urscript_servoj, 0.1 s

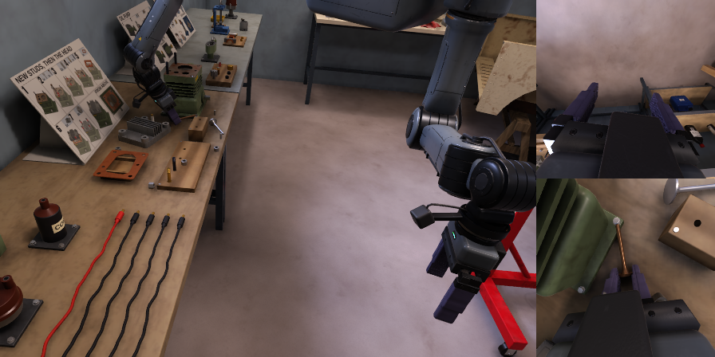R joints 41 65 -109 53 -50 18 -86, 140 -640 17, -42 7 -91, 18 98 0, 24. L joints -3 -2 31 113 19 -105 70, 361 441 193, 13 -4 -99, 87 48 9, 94. Torso joints 627. Base. Camera 880 488 673, -63 -54 -57, -69 72 8
servoj([0.7099, 1.1404, -1.8972, 0.9329, -0.8766, 0.3208, -1.4949]) # right
rq_move(191) # right
servoj([-0.0462, -0.0417, 0.5385, 1.9736, 0.3285, -1.8382, 1.2136]) # left
rq_move(0) # left
set_torso([0.627])
set_base([0.000, 0.000, 0.0000])

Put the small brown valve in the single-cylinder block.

servoj([0.7139, 1.1475, -1.8961, 0.9427, -0.8798, 0.3163, -1.4951]) # right
rq_move(254) # right
set_base([0.000, 0.000, -0.0001])
